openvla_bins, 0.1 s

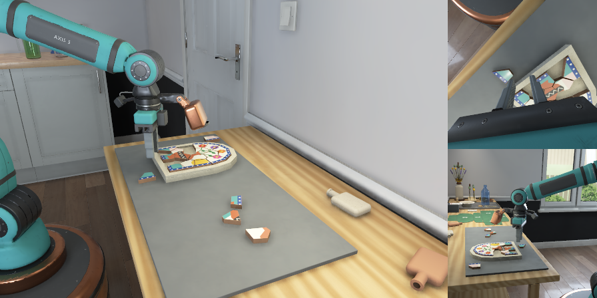R -196 5 924, 0 93 38, 8 -38 92, 31. Camera 1204, 0 -93 -38

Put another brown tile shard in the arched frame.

127 129 125 128 120 124 71
